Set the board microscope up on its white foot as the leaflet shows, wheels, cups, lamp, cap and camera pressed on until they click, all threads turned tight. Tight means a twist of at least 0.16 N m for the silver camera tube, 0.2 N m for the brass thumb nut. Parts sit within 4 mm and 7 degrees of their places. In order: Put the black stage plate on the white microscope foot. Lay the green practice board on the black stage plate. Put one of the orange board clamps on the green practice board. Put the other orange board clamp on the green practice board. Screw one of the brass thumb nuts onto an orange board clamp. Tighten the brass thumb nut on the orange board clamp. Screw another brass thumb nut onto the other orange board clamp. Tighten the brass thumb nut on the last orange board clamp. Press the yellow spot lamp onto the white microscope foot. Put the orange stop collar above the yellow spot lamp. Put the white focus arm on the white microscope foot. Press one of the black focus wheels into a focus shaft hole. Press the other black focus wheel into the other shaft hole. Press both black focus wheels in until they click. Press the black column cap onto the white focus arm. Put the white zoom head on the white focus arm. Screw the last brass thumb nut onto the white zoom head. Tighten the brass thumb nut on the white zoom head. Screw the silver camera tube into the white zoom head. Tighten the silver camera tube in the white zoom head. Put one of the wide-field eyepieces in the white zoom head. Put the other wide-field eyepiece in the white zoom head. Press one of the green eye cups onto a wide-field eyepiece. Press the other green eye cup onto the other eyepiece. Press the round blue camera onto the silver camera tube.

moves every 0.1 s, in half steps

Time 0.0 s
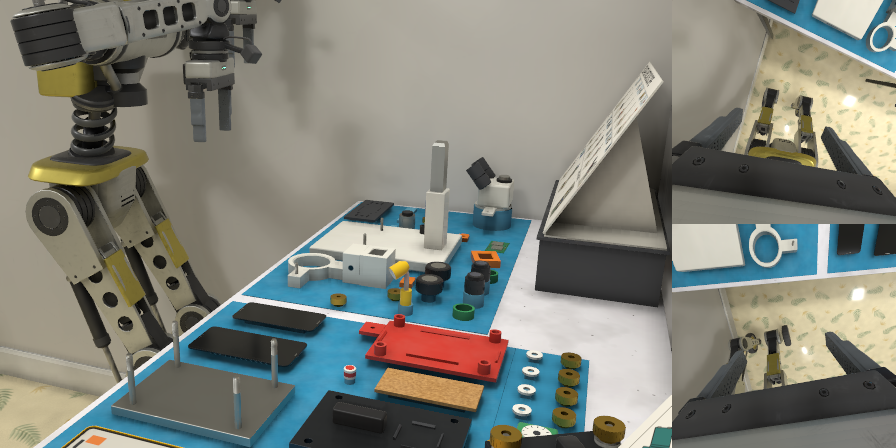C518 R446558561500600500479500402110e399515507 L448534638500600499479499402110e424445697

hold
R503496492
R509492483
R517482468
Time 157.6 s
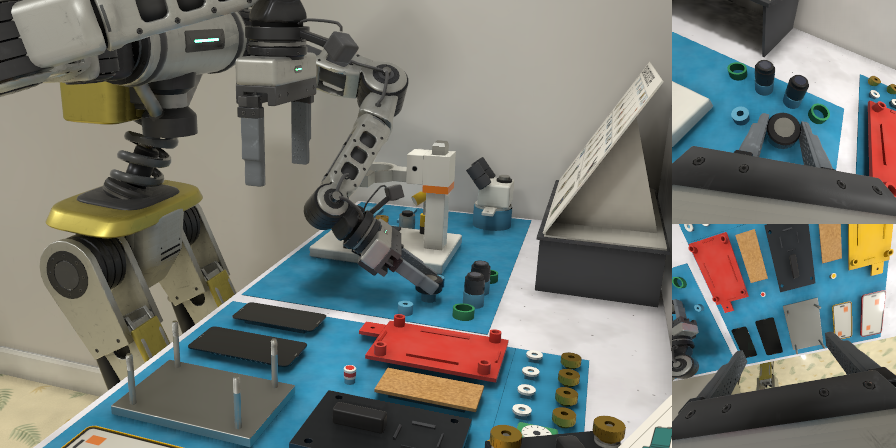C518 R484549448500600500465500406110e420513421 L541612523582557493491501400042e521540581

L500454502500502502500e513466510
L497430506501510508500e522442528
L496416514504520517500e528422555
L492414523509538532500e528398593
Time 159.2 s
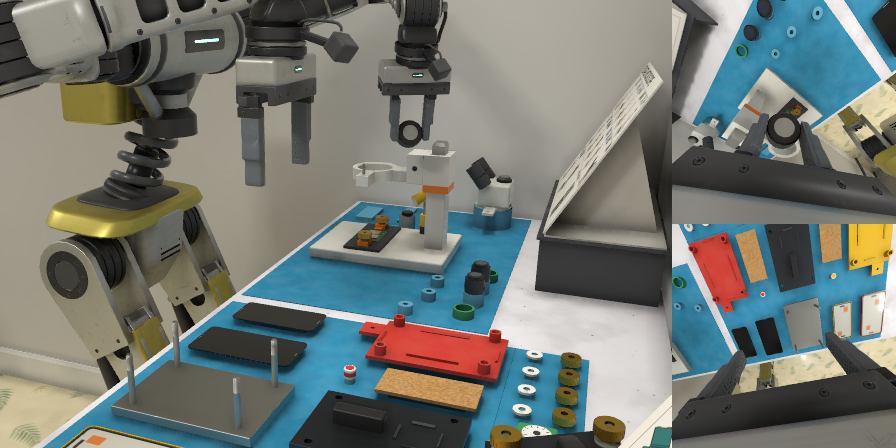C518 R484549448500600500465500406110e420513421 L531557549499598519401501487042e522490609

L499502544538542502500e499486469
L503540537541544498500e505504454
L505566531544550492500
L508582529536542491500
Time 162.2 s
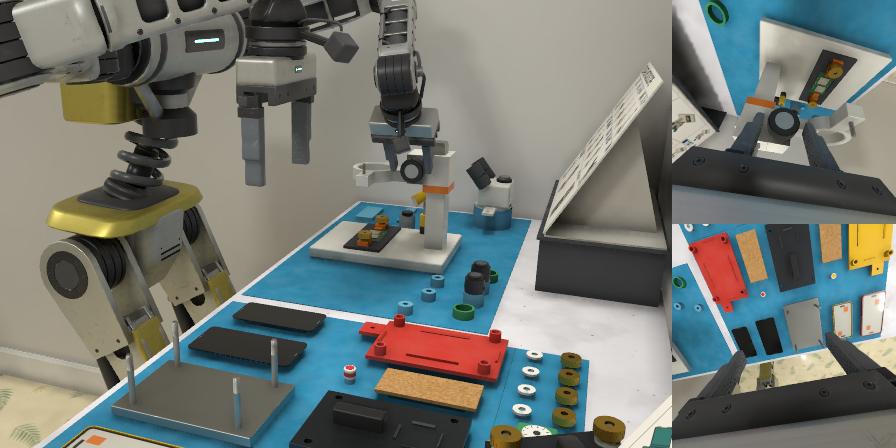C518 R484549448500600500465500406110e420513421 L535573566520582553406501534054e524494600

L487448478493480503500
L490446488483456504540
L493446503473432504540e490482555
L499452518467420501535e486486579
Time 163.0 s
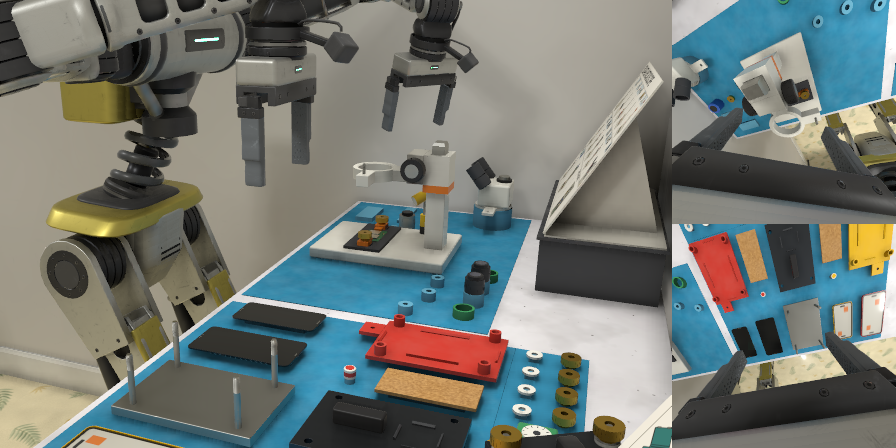C518 R484549448500600500465500406110e420513421 L535555572488598516422501437110e517489627

L521504537477418478500
L520526529483428477500
L513546518487440480500e477520545
L507564509492460487500e492526523
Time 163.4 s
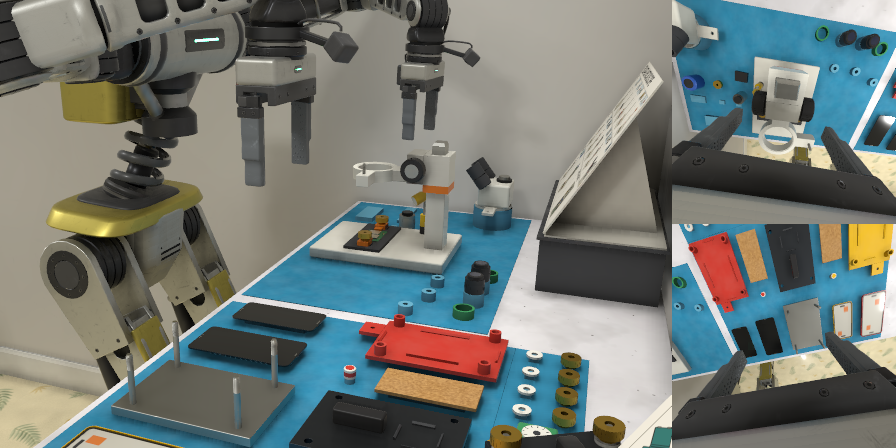C518 R484549448500600500465500406110e420513421 L539562578499600500461500408110e510494642

L503576505497482493500e507540509
L502576500
L502560500
L500538500
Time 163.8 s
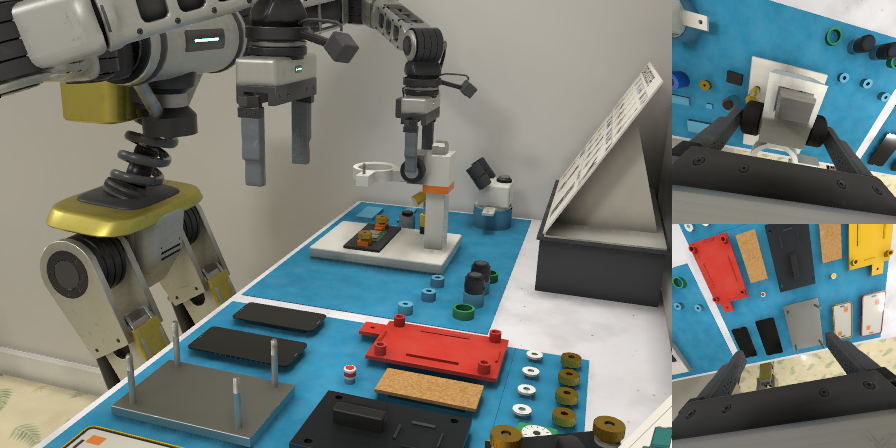C518 R484549448500600500465500406110e420513421 L539576578501600500465500406110e512501642

L500516500
L500504500500500500470
L500502500
hold
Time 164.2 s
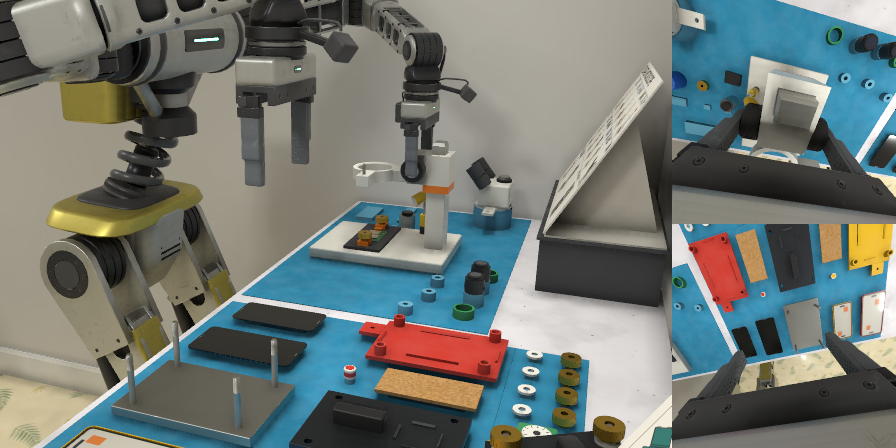C518 R484549448500600500465500406110e420513421 L539577578501600499465500406099e512502642

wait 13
L500502500500500500510
hold
hold
hold
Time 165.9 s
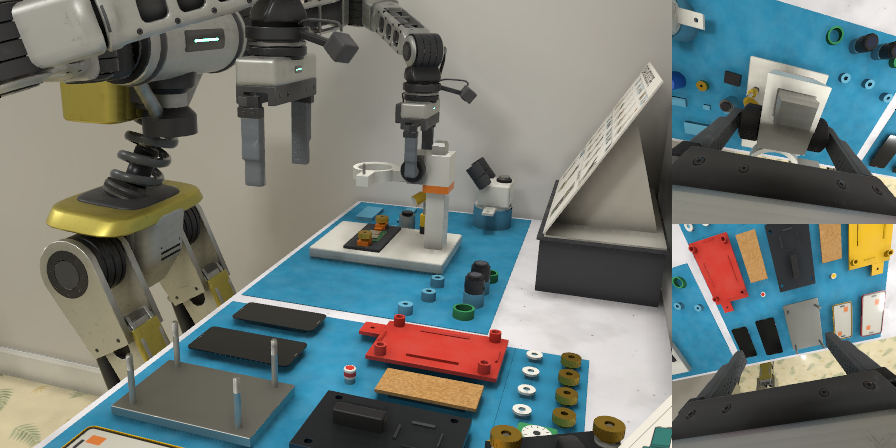C518 R484549448500600500465500406110e420513421 L539577578501600499465500406109e512502642

L500488500
L500470500
L499446504500498500500
L499428508500496500500
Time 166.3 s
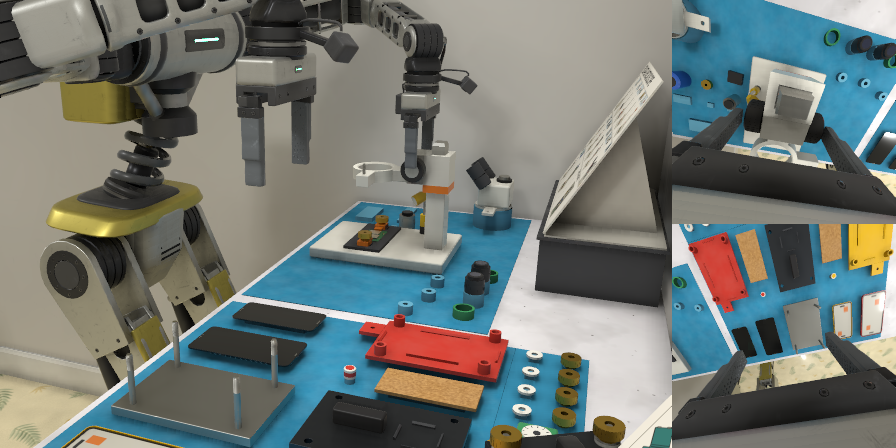C518 R484549448500600500465500406110e420513421 L539571578501600499465500406109e511500643

L499428520502490502460
L494444540501482504460e472486528
L488470563503468509460e463504543
L483498584502450512469e453524556
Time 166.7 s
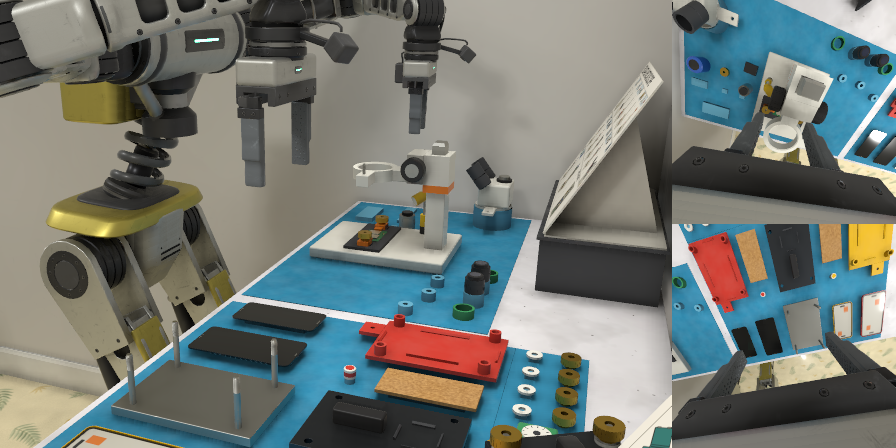C518 R484549448500600500465500406110e420513421 L538559586498600500479500402048e505499649

L492520594502438514500e453538554
L509534590500434516500e459548546
L535546578498430516500e480542523
L561560562495426518500
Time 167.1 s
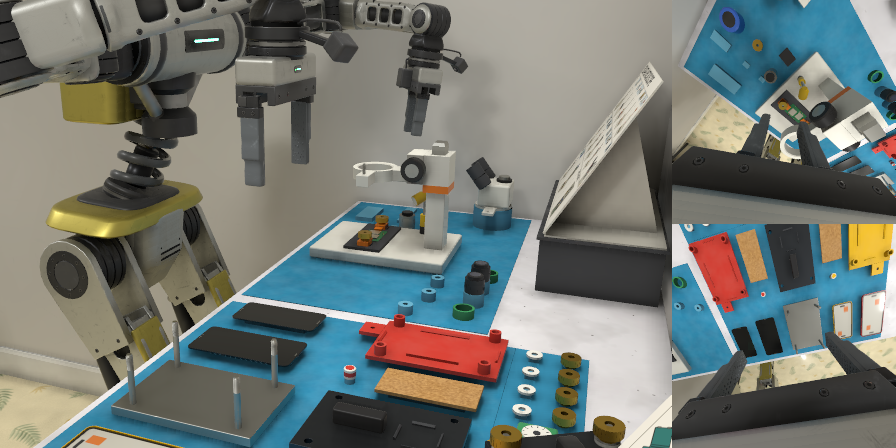C518 R484549448500600500465500406110e420513421 L540566605487599495527499404038e497507659

L568578543493422517500
L561598525492420515500
L545612513490422513500
L532618505488426510500
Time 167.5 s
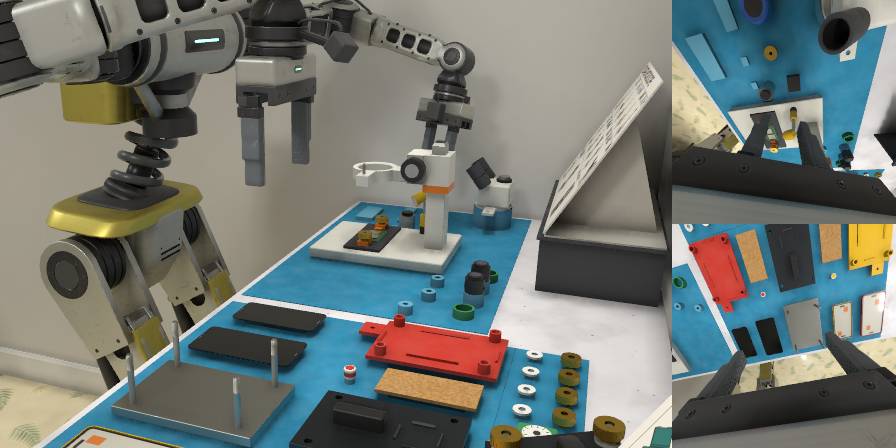C518 R484549448500600500465500406110e420513421 L552585612482596480575500434038e501512656

L520616499489440506500
L511608494491462503500
L503588490496482501500
L498562490
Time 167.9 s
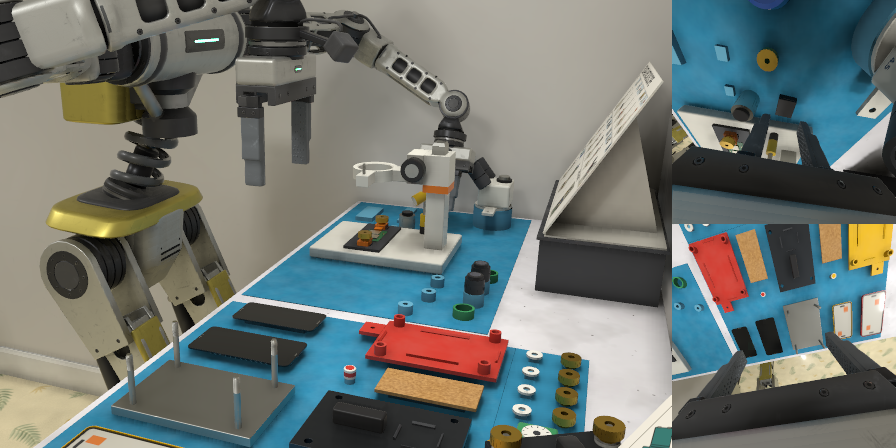C518 R484549448500600500465500406110e420513421 L555608611485594469592501460038e506519652

L497534491
L499514496
hold
hold
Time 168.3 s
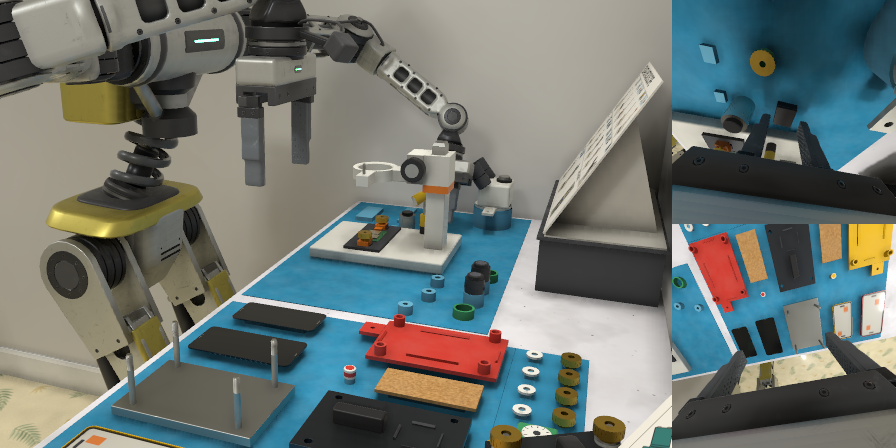C518 R484549448500600500465500406110e420513421 L554612610486594469592501460038e507520651

hold
L499510496498500498500
L497520493
L495526491
L497524491
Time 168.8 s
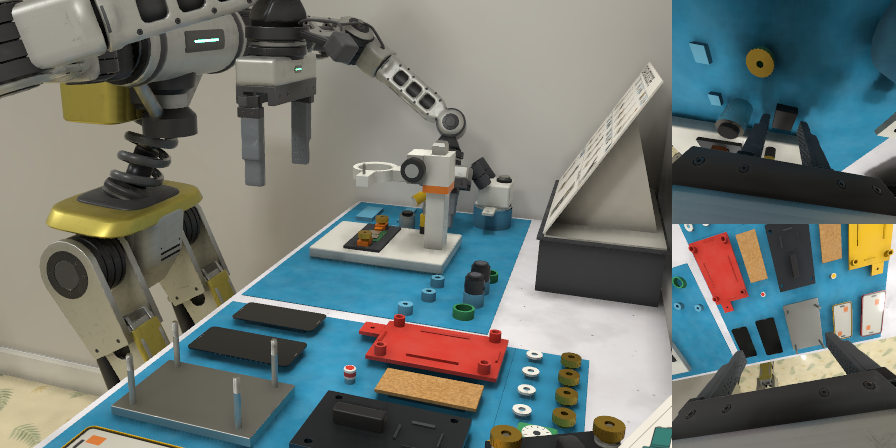C518 R484549448500600500465500406110e420513421 L554616609487594468592500460038e507522650

L497518493
L499510496500500500482
hold
hold
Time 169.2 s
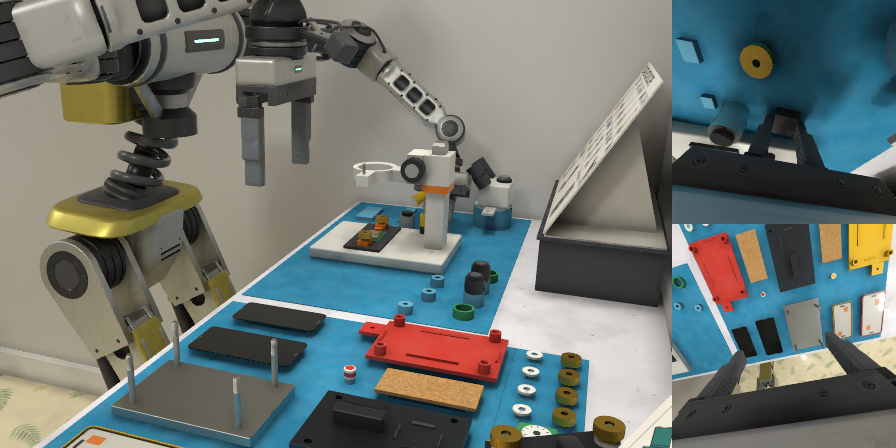C518 R484549448500600500465500406110e420513421 L554618608487594468592500460029e508523649

hold
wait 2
L500478500
L500452500
L498420498500498500500
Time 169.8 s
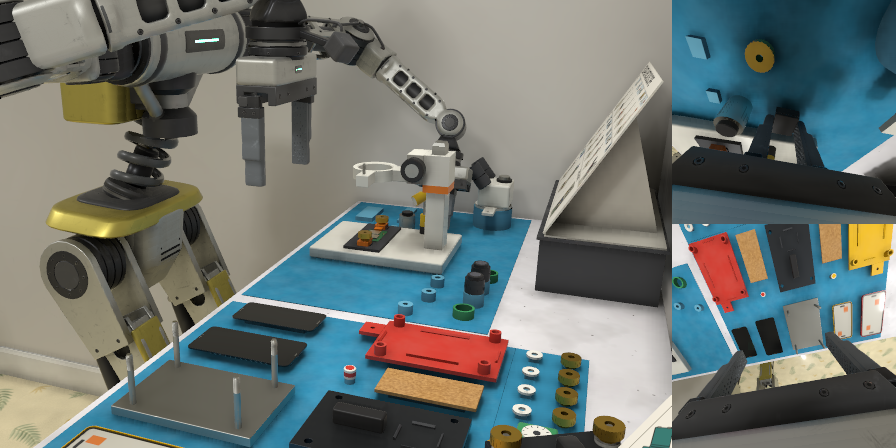C518 R484549448500600500465500406110e420513421 L554613608487594468592499460029e507521651

L499396494
L498378490500498500500
L496372483500498500500
L494372471500496502500
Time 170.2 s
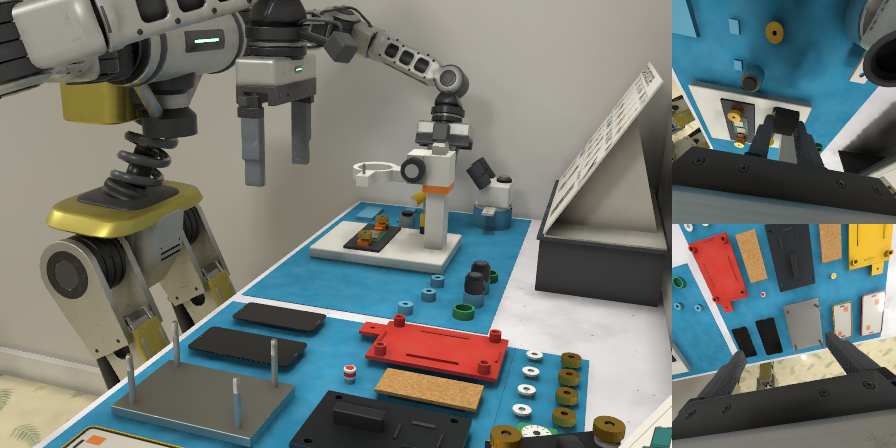C518 R484549448500600500465500406110e420513421 L553589606488594468592499462029e500515657

L492378456
L490392434500498500500
L487406415500498500500
L486418405
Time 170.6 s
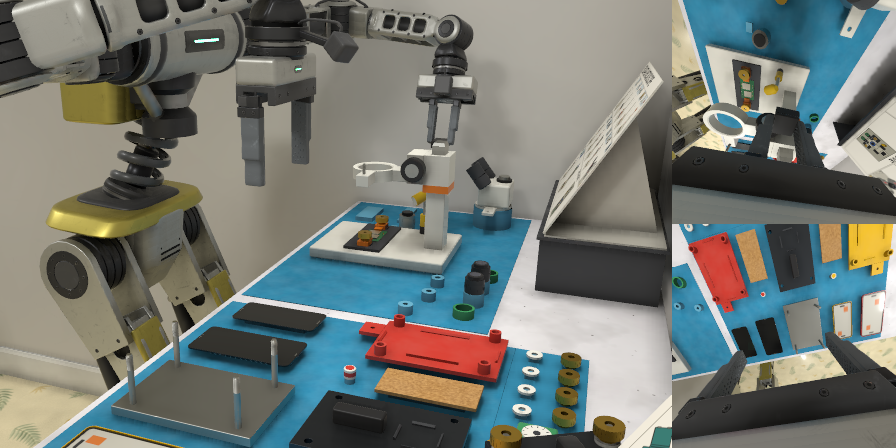C518 R484549448500600500465500406110e420513421 L551565593489594468593499464029e501510656

L486430405500498502500e537462459
L486460421
L489490440
L495516465
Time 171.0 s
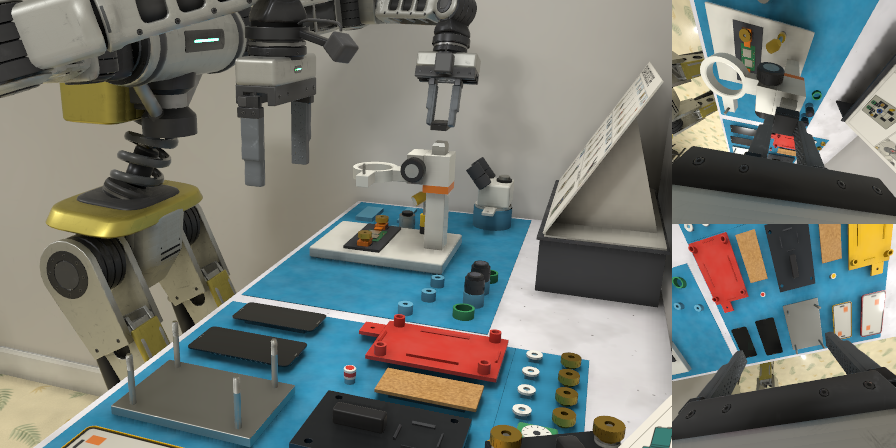C518 R484549448500600500465500406110e420513421 L548556576488594468594500465029e508504648

L498528484
L499524496
L500510500
hold
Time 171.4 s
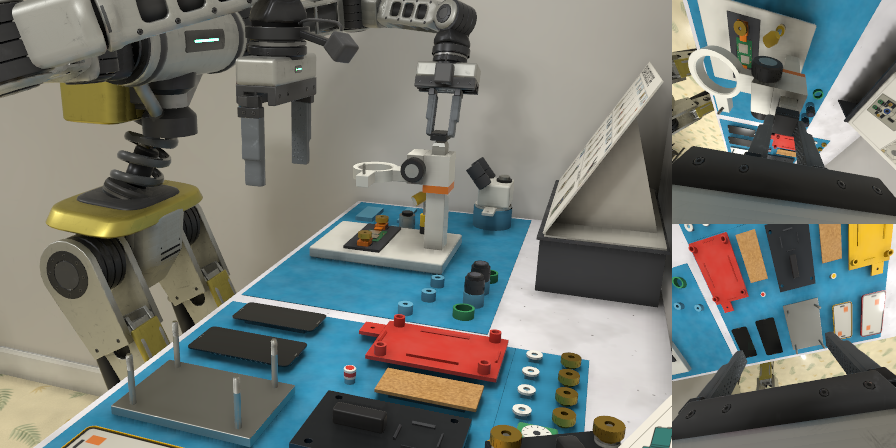C518 R484549448500600500465500406110e420513421 L548560574488594468594500465029e509505647

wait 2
L502502500500498500500
L502506500
L500508500
L500510500
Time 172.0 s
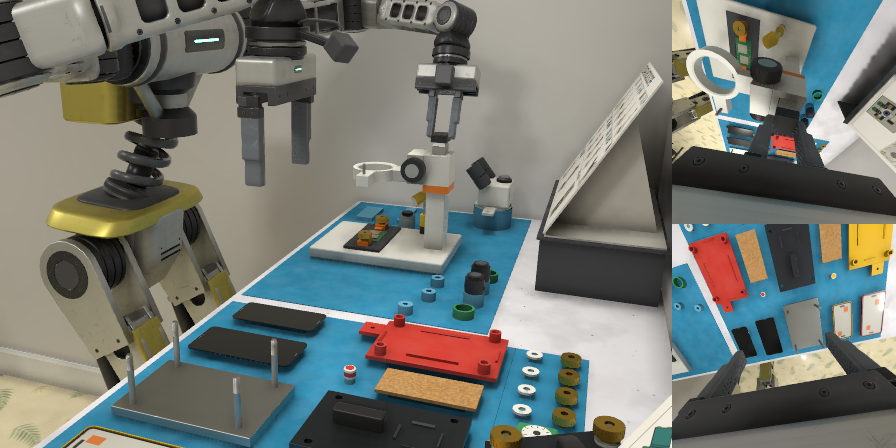C518 R484549448500600500465500406110e420513421 L548561574488594468594500466029e509506647

L500512500
L500512500
L500510500
L500512500
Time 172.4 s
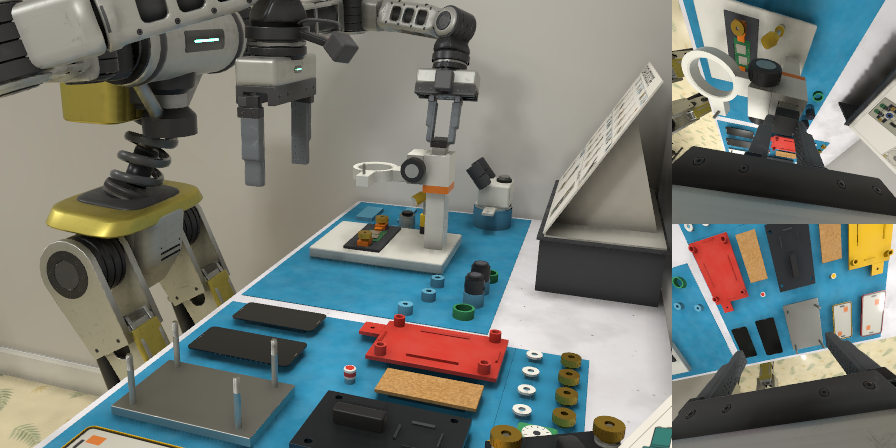C518 R484549448500600500465500406110e420513421 L548563574488594467594500466029e509506647

L500512500
L500516500
L500522500
L500526502
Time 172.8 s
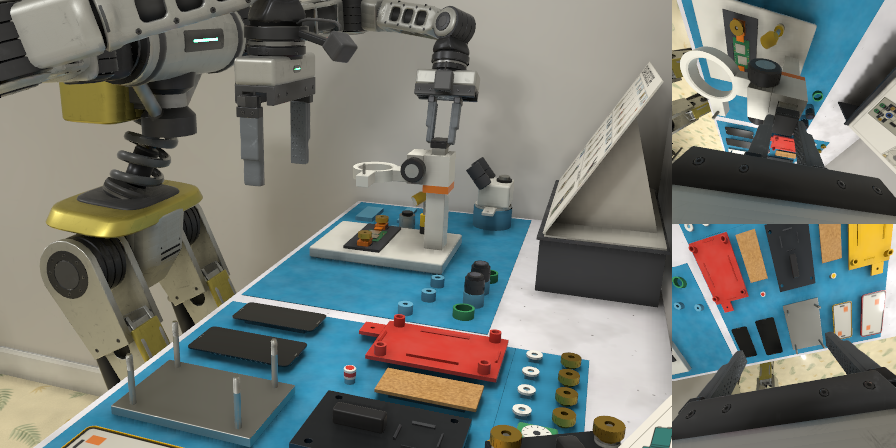C518 R484549448500600500465500406110e420513421 L548563574489594467594499466029e509507647

L500530502
L500532502
L500534502
hold
hold
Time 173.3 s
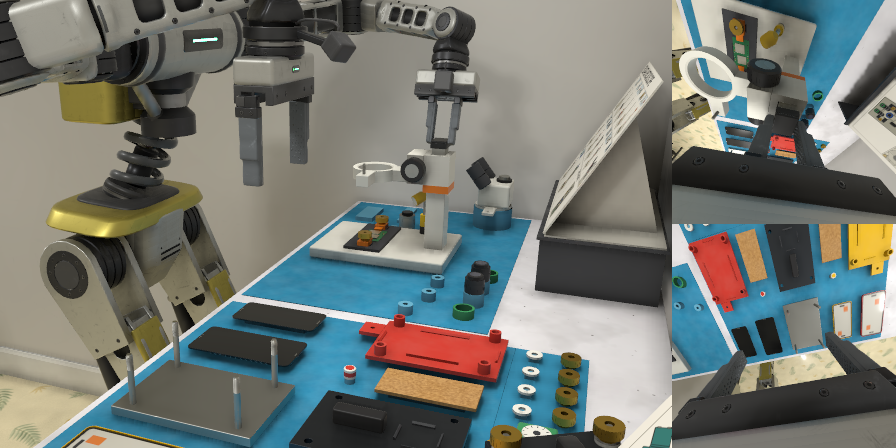C518 R483549448501600500465500406110e420513421 L548564574489594467594499466029e509507647

L500526502
L500516502
L500508502
L500500502502500500510
